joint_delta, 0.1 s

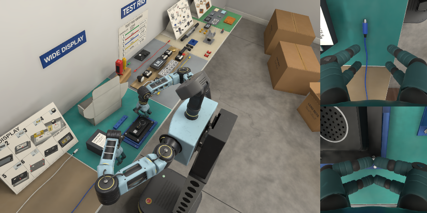R joints 67 48 -85 113 -109 84 -114, 412 -158 29, 0 0 -100, 100 0 0, 0, tips 19 -8 108, 19 8 108, -19 7 108, -19 -6 108. L joints 98 72 -112 134 -98 78 -116, 344 240 83, 0 0 -100, -100 -2 0, 47, tips 19 32 131, 19 -32 131, -19 -32 131, -19 32 131. Torso joints 676. Base. Camera -96 766 1299, 26 -62 -74, -86 -49 11

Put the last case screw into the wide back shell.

R498500499498497497499500t500501499i500498498m500498499r500502499 Lt500501500i500501500m500500500r500500500 B500500500
